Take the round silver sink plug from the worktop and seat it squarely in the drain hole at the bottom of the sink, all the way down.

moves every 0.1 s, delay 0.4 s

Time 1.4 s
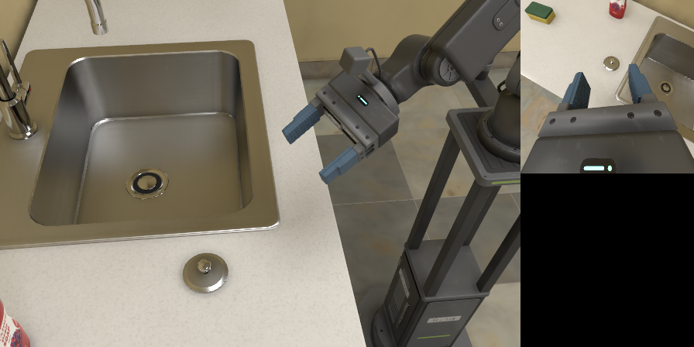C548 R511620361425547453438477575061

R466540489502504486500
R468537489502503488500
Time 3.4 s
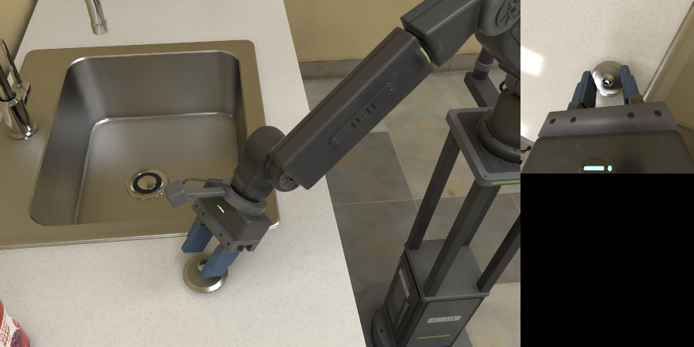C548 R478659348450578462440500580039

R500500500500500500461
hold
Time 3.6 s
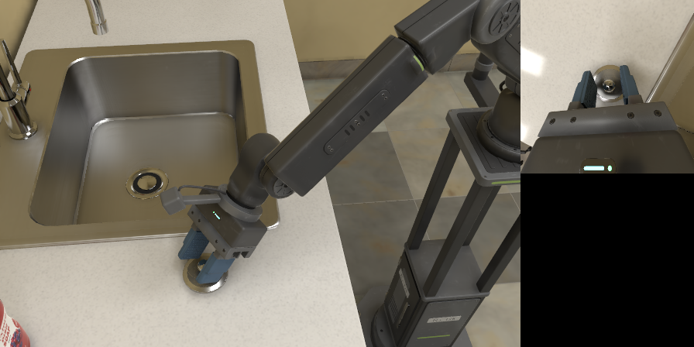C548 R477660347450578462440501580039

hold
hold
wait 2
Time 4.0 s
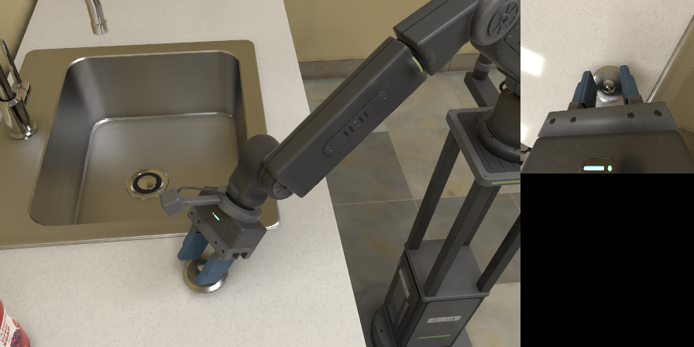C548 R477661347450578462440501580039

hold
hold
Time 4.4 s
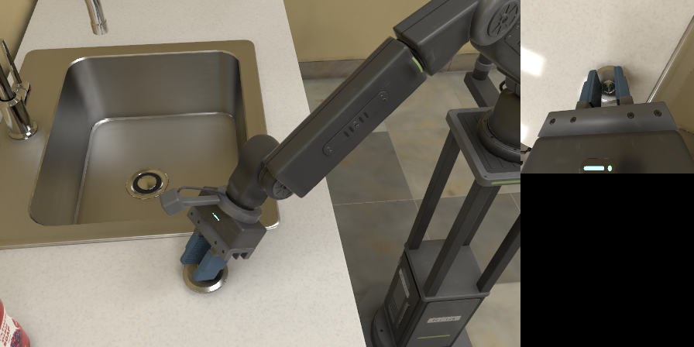C548 R477661347450578462440501580020

R499491503500501500500
R497482508500502500500
R492476522500504500500
R487476535500506500500
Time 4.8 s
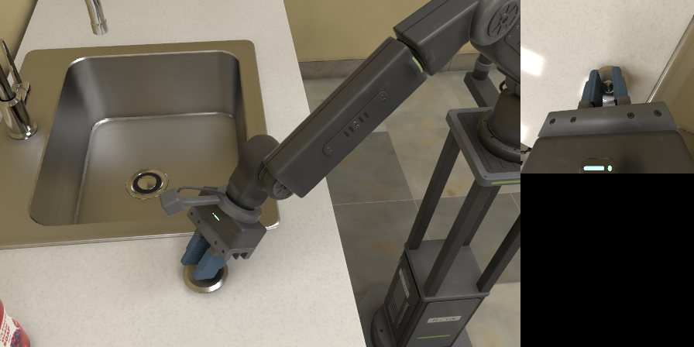C548 R477661347450578462440501580019

R482479545500508500500
R481485550500509500500
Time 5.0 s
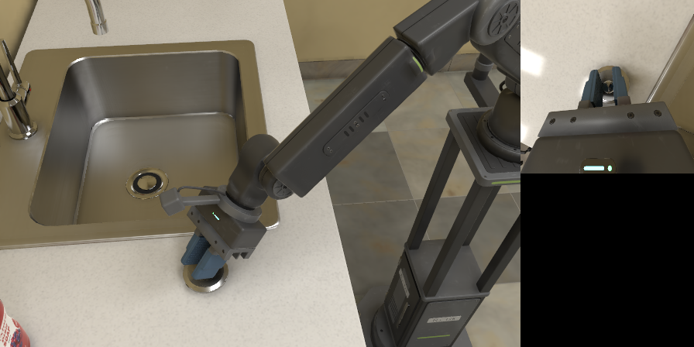C548 R477660347450578462440501580019

R480492552500509500500
R479498553501509500500
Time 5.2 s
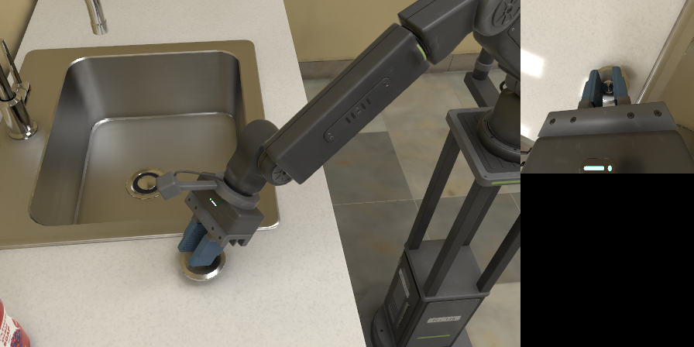C548 R475655351449578463443501582019

R479506553501509500500
R479513551500509500500
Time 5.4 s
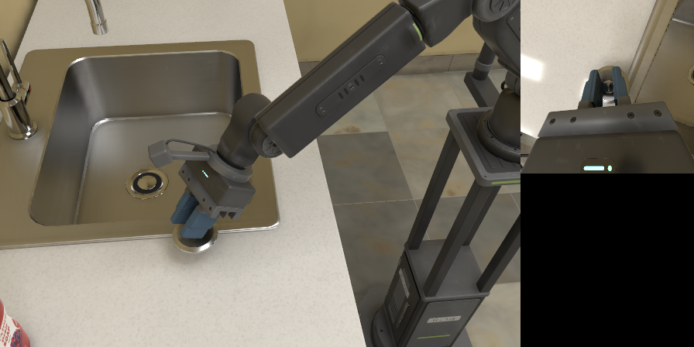C548 R472650360447578466447501585019

R480521548500509500500
R481527545500508500500
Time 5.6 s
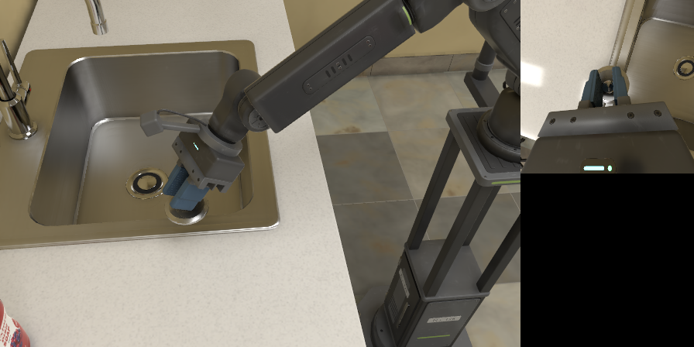C548 R467648371445578470453501588019

R481532543500507500500
R482535540500507500500
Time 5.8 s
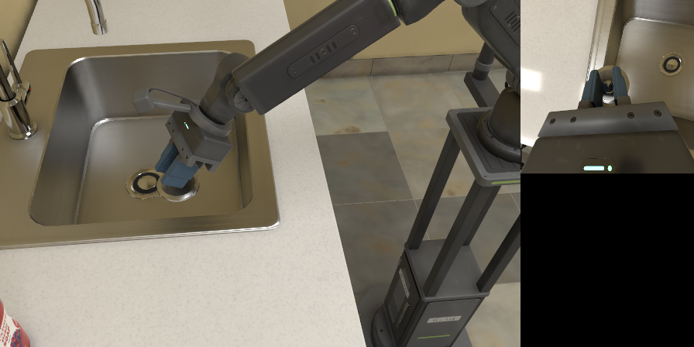C548 R463649383443578474459500591019

R483539538500507500500
R484541535500506501500
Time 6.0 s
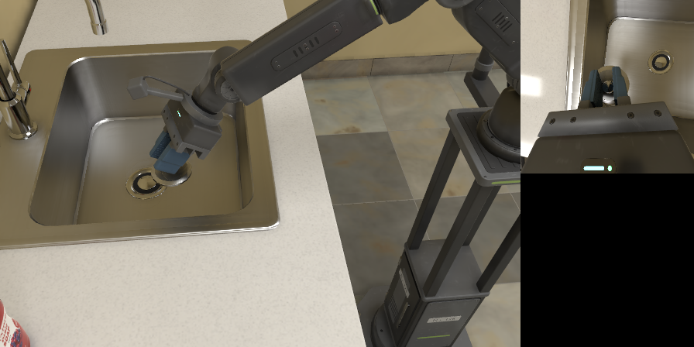C548 R459653393442578477465501594019

R485543531500505500500
R487544527501504500500
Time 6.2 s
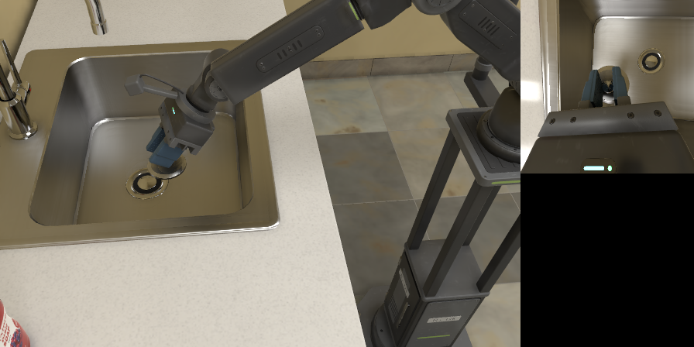C548 R455659402440578480470501595019

R489540521501503500500
R492532514500502501500
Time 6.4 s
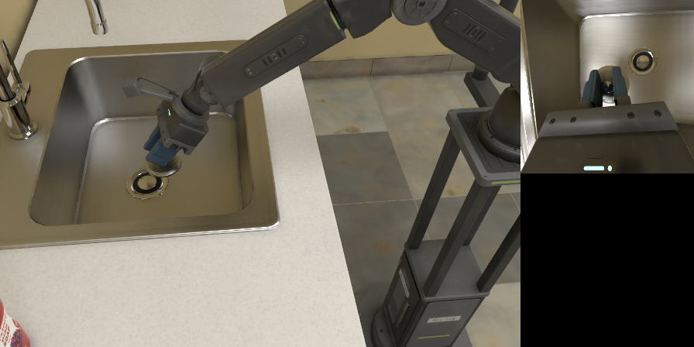C548 R451668410440578483475501597019

R495520508
R498511504500501500500
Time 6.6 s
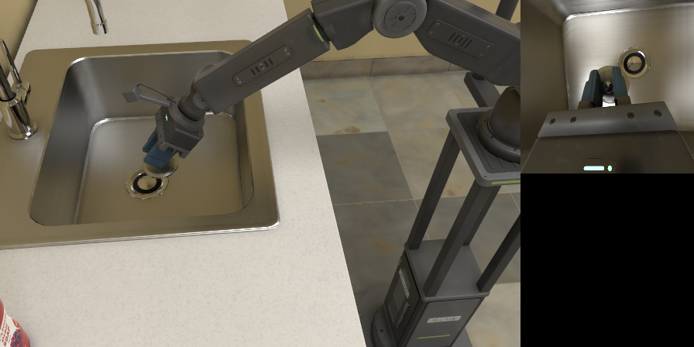C548 R448677417439578486478501598019

R499504501
hold
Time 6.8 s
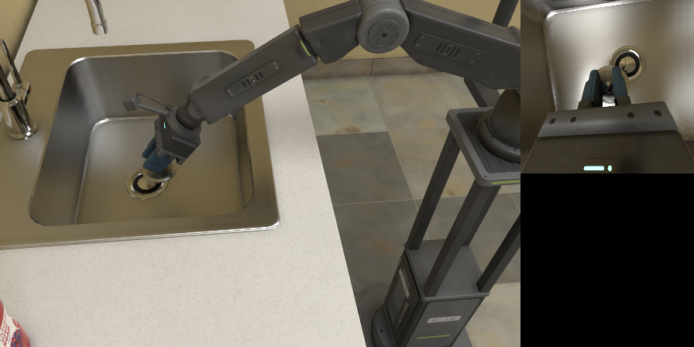C548 R445686422439578488480500598019

hold
hold
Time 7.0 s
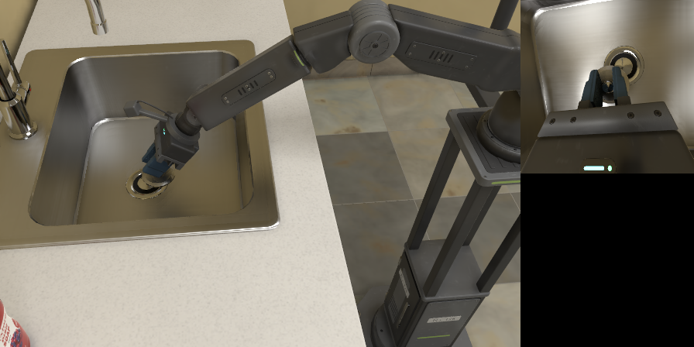C548 R444691424438578488481501598019

R495504504
R488509508
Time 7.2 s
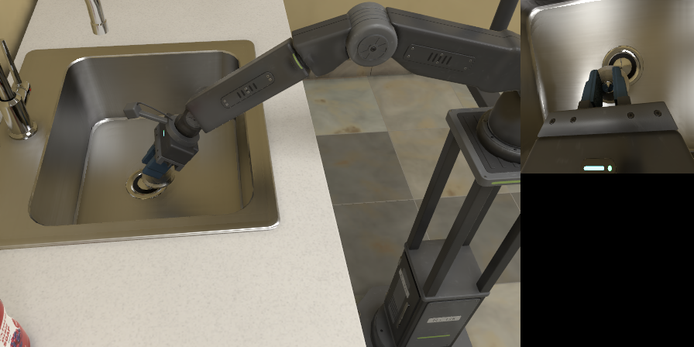C548 R444692424438578488482500598019

R482516512
R481520513
R487521510
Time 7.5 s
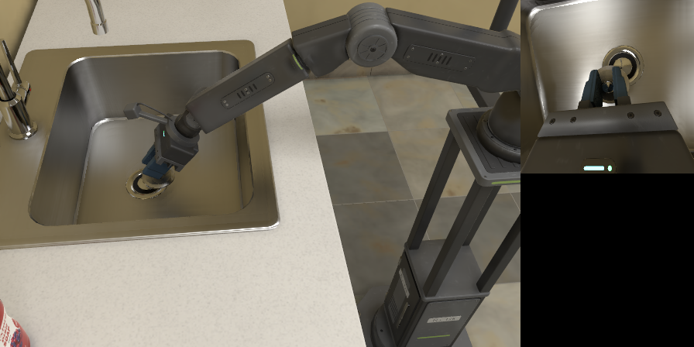C548 R444692424438578488482500598019

R493517505
R497512502
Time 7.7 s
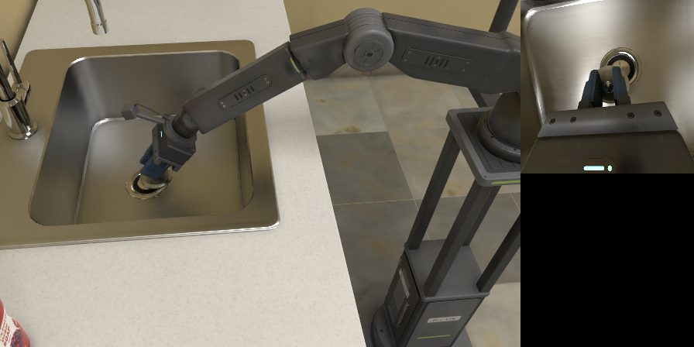C548 R441694426438578488482500598019

R500509501
R502509500
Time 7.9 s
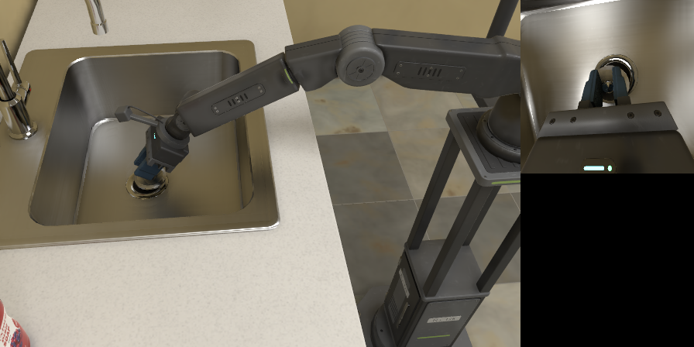C548 R438697428439578488482500598019

R504512501
R504512501
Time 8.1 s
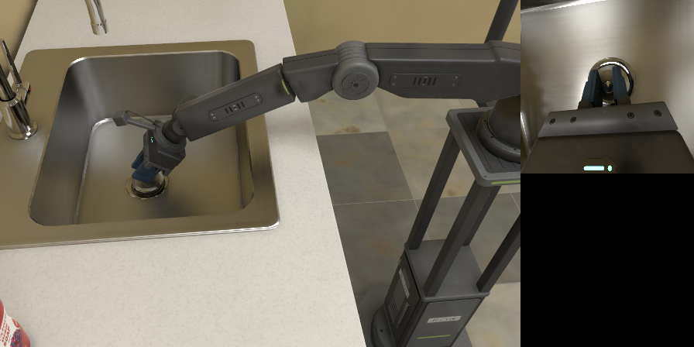C548 R436702429438578488482500598019

hold
hold
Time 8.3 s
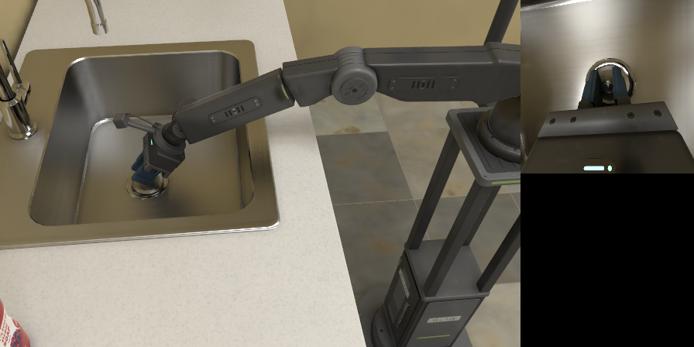C548 R435703430438578488482500598019

R502507500500500498510
R501502500500500498521
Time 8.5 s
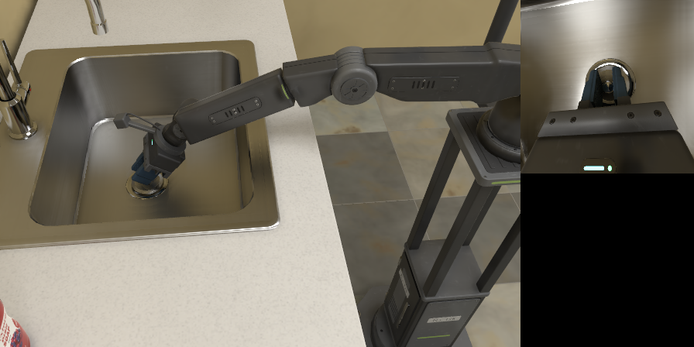C548 R435703430437577488482500598019

R501501500
hold
hold
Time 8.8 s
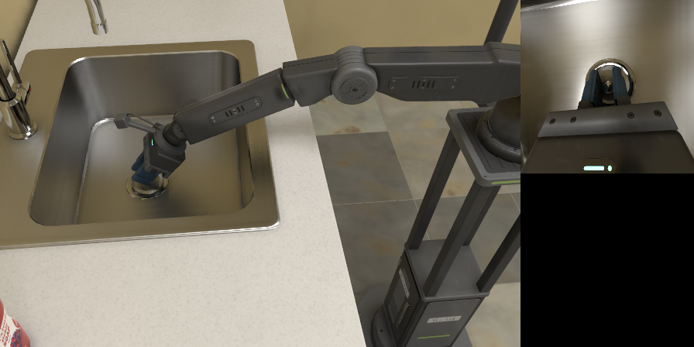C548 R435703430437577488482500598019

hold
hold
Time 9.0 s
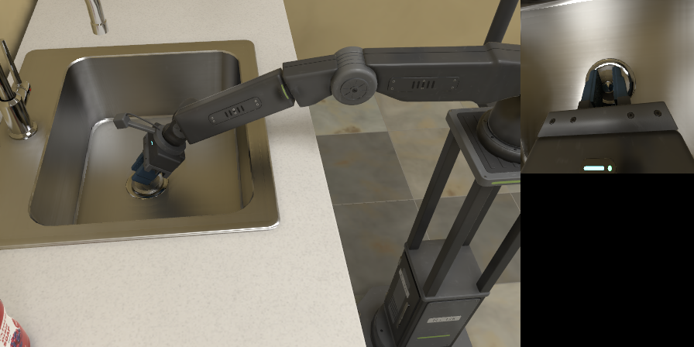C548 R435703430438578488482500598019

R500499500500500500508
R502493500
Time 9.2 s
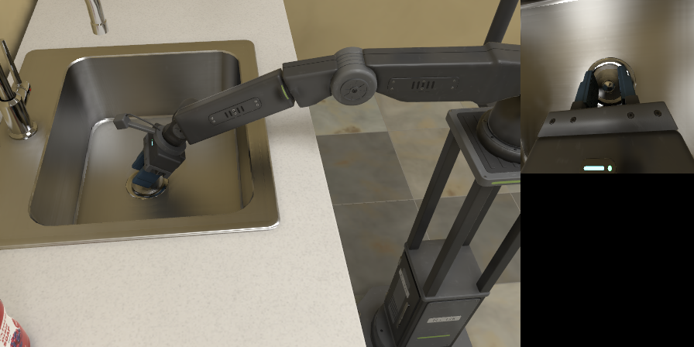C548 R436703430439578488482500598037

R505484501500500499528
R510473502
R515466503500500498540
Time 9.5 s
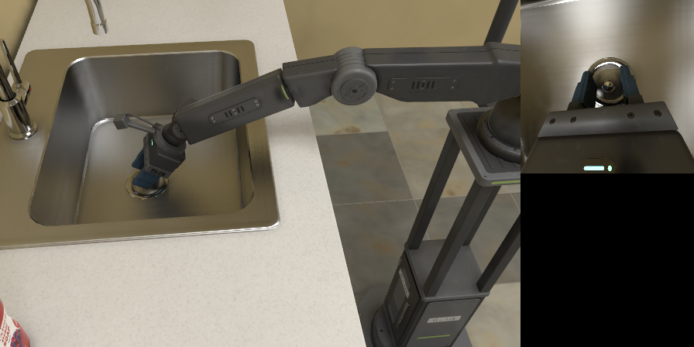C548 R436703430439578488482500598040

R519460504501500498532
R522458505501500497526
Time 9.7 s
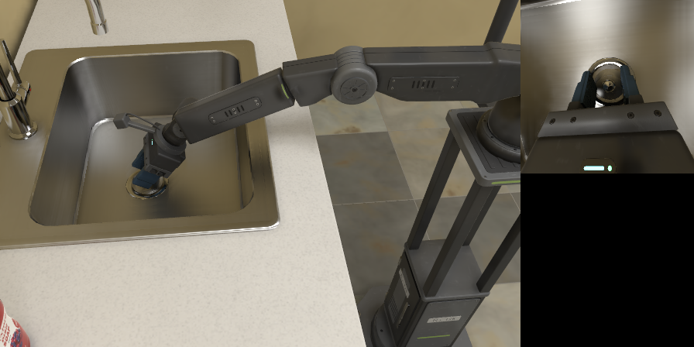C548 R436702430439578488482500598040

R525457505501500497500
R526459505500500497500
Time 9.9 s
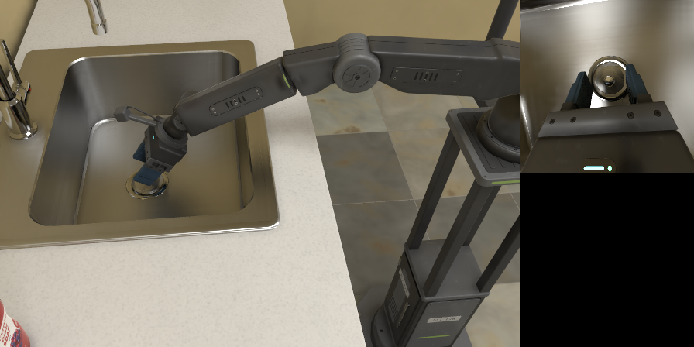C548 R438697430439578488482501598058

R525462505500500497500
R523467504
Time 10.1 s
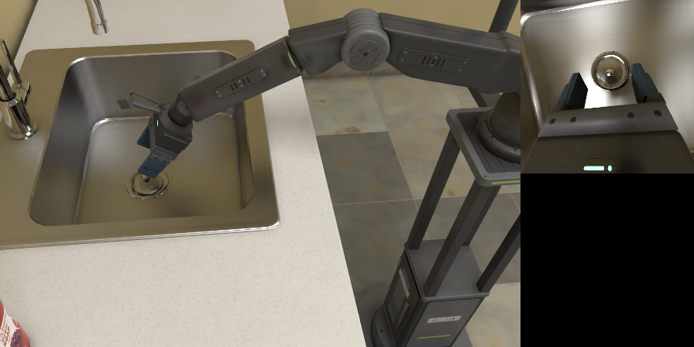C548 R442689431440579489482500598076

R518475503501500498500
R512484502
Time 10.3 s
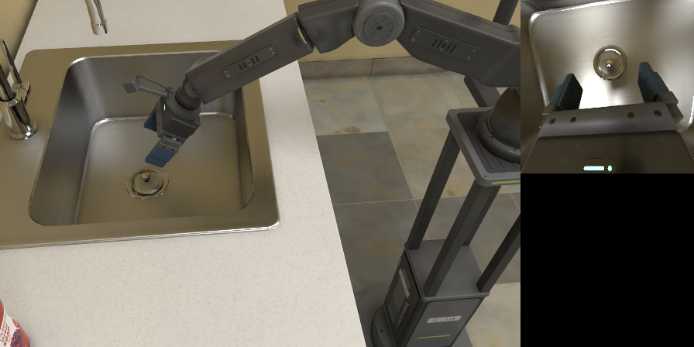C548 R447680432442580489482500598093

R506492501500500499500
hold
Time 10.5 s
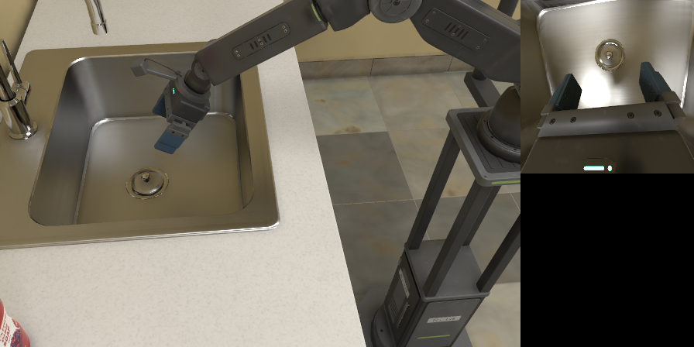C548 R452671433443582489482500598093

hold
hold
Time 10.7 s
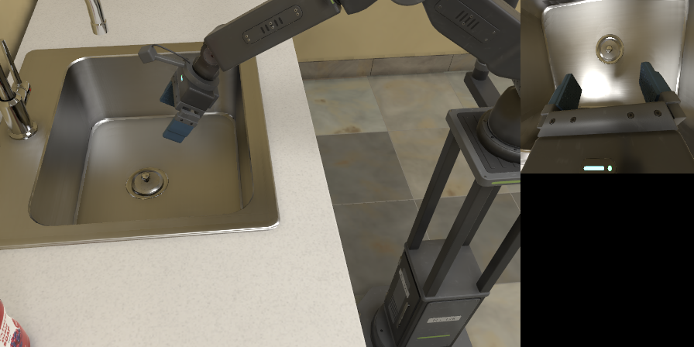C548 R456666434444582490482500598093

hold
hold
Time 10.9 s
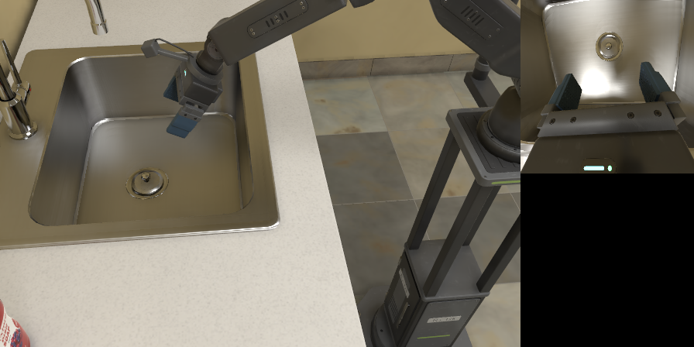C548 R458664434444583490482500598093

hold
hold
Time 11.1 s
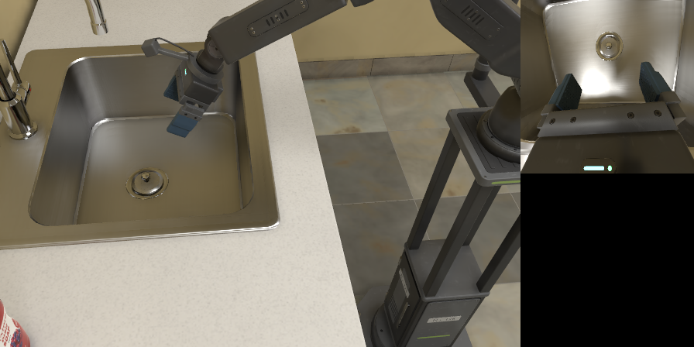C548 R458663434445583490482500598093

hold
hold
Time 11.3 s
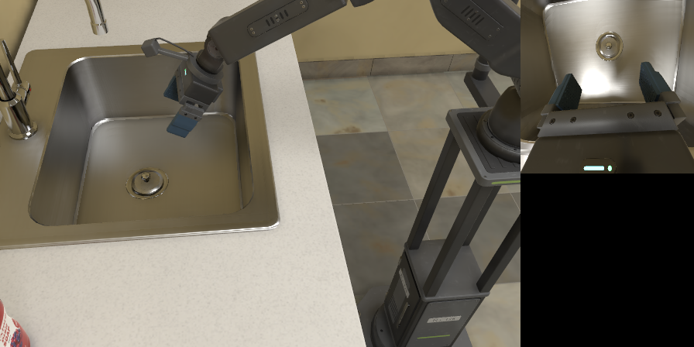C548 R458664434445583490482500598093

hold
hold
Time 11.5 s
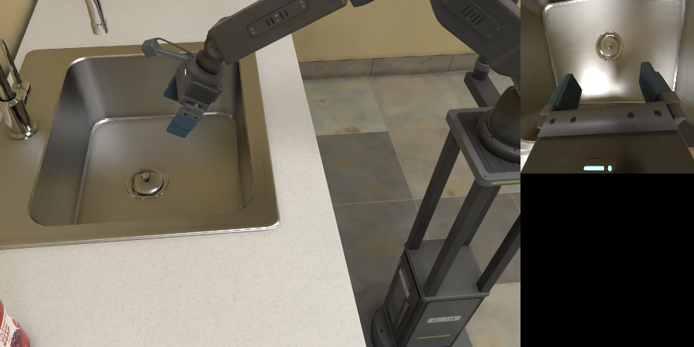C548 R458664434445583490482500598093

hold
hold
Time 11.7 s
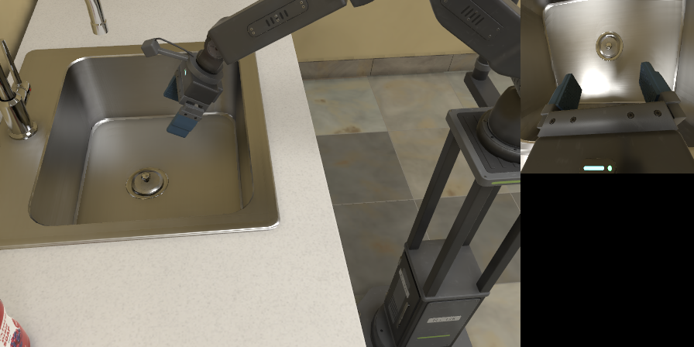C548 R458664434445583490482500598093

done
